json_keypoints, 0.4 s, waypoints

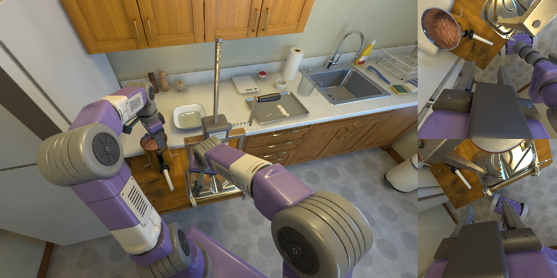R 304 245 342, 14 25 -96, 48 -86 -16, 65. L 308 455 389, -2 -4 -100, -34 -94 5, 51. Camera 34 40 967, 53 33 -78, 53 -85 0
{"right": {"points": [287.2, 214.9, 456.4, 283.8, 281.9, 348.3, 324.3, 208.7, 334.8]}, "left": {"points": [311.0, 459.7, 508.4, 296.1, 421.2, 390.3, 320.7, 488.0, 386.9]}}

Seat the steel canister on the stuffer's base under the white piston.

{"right": {"points": [274.4, 278.8, 353.6, 269.3, 350.2, 249.8, 318.4, 291.5, 236.1]}, "left": {"points": [337.7, 517.4, 416.7, 320.7, 485.0, 298.3, 349.0, 540.3, 295.4]}}
